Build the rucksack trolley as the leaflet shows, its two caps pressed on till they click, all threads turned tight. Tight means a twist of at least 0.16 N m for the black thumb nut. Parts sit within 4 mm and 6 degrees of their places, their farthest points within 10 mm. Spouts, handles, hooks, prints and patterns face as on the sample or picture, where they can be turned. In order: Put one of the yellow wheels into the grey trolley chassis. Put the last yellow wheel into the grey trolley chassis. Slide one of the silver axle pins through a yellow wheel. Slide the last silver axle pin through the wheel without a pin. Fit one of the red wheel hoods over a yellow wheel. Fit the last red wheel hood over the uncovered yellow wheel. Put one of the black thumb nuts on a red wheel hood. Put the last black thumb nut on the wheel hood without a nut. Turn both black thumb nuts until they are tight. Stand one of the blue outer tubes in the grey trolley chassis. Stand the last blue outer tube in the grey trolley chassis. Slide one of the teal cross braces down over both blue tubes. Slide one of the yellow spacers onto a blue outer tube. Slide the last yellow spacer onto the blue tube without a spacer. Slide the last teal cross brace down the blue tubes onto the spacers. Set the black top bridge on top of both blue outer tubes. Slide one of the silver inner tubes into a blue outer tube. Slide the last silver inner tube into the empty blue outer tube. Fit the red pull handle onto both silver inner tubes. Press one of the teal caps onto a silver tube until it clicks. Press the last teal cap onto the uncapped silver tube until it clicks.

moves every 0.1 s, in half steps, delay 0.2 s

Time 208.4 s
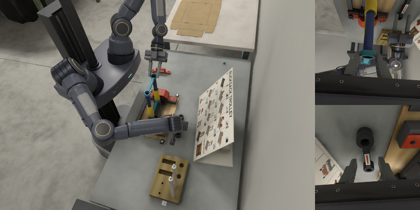C554 R505765406510587549402500520045e424695360 L475705444480565427597500474033e486611542

L497518501500502500500
L497538501500504500500
L500556500500504500500
L499564502500504500500
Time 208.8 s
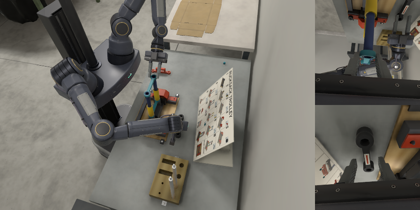C554 R505764406510587549402500520045e424695360 L475708444479565427596500473033e487612542

L497570501
L497568501500500500500
L497558501
L497544501
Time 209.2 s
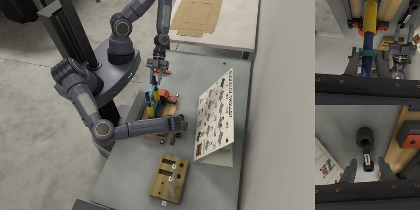C554 R505765406510587549402500520045e424695360 L475723444478565427596501471033e502633543

L497528501
L497512501
hold
hold
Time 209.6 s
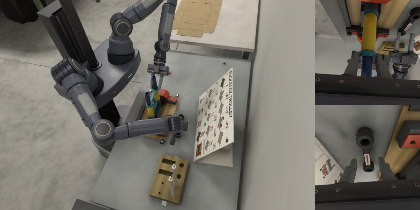C554 R505765406510587549402500520045e424695360 L475729444478565427596501471033e506641544

L500500500500500500513
hold
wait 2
L498500499
R497498501
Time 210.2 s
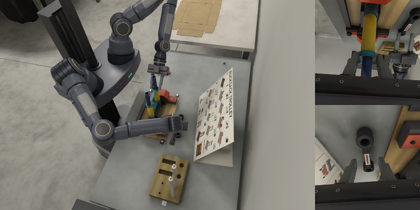C554 R505765406510587549402500520045e424695360 L475730444478565427596501471046e506641544

hold
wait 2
R501516512500500500488
R503534521
R505542525
